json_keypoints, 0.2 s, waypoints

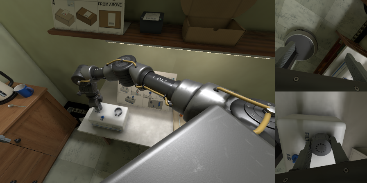R 588 -13 118, 1 0 -100, 90 -44 0, 40. L 418 354 322, 0 0 -100, 91 -43 0, 110. Base. Head -31 50. Camera 116 -39 749, 55 -33 -77, -51 -86 0
{"right": {"points": [586.9, -13.1, 238.4, 560.9, 0.6, 118.3, 614.4, -25.7, 118.5]}, "left": {"points": [417.8, 354.8, 441.6, 476.7, 326.6, 321.8, 359.0, 381.8, 321.4]}, "base": [0.0, 0.0, 0.000], "head": [-0.540, 0.874]}

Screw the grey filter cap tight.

{"right": {"points": [587.3, -12.8, 238.4, 548.6, 7.0, 118.2, 627.3, -31.6, 118.5]}, "left": {"points": [418.1, 354.8, 441.5, 477.0, 326.6, 321.7, 359.3, 381.9, 321.3]}, "base": [-0.1, 0.0, 0.000]}
